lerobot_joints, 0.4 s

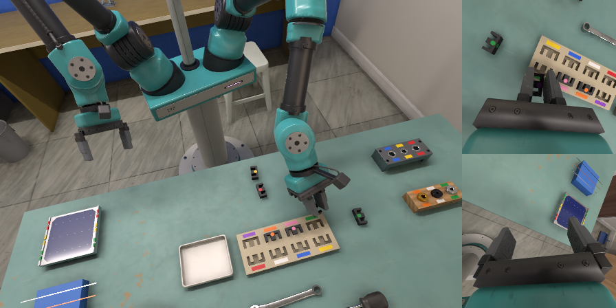R joints 10 8 136 59 -21 70, 433 -375 173, 63 -17 -76, 30 -84 44, 94. L joints -12 56 97 -113 26 -66, 792 40 68, 63 2 -77, 3 -100 0, 20. Camera 953 -221 663, -56 20 -80, 45 89 -9
{"right_j1.pos": 10.0, "right_j2.pos": 7.9, "right_j3.pos": 136.3, "right_j4.pos": 59.4, "right_j5.pos": -20.7, "right_j6.pos": 69.6, "right_grip.pos": 100, "left_j1.pos": -11.8, "left_j2.pos": 56.1, "left_j3.pos": 97.0, "left_j4.pos": -113.3, "left_j5.pos": 26.3, "left_j6.pos": -66.3, "left_grip.pos": 21}

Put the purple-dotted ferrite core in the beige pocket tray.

{"right_j1.pos": 10.0, "right_j2.pos": 7.9, "right_j3.pos": 136.2, "right_j4.pos": 59.4, "right_j5.pos": -20.8, "right_j6.pos": 69.6, "right_grip.pos": 100, "left_j1.pos": -10.5, "left_j2.pos": 56.1, "left_j3.pos": 95.4, "left_j4.pos": -122.3, "left_j5.pos": 14.1, "left_j6.pos": -73.3, "left_grip.pos": 0}
